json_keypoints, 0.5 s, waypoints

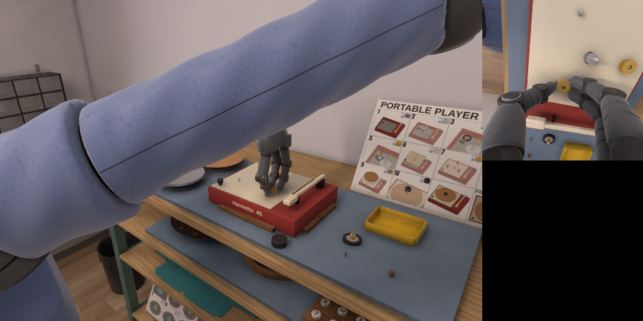R 697 -185 89, -1 0 -100, 99 14 0, 23, tips 0 -24 177, 15 22 178, -15 22 178. Base. Camera 29 -657 506, 69 61 -39, 65 -76 -3
{"arm": {"points": [697.2, -185.4, 209.1, 675.0, -187.9, 89.3, 718.0, -181.8, 89.0], "thumb": [0.0, -24.0, 176.7], "index": [15.2, 22.2, 177.7], "middle": [-15.2, 21.8, 177.6]}, "base": [0.0, 0.0, 0.000]}

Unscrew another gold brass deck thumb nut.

{"arm": {"points": [697.7, -185.2, 208.6, 679.2, -186.6, 88.7, 714.5, -182.4, 88.5], "thumb": [0.0, -19.0, 176.7], "index": [15.2, 18.2, 177.7], "middle": [-15.2, 17.8, 177.6]}}
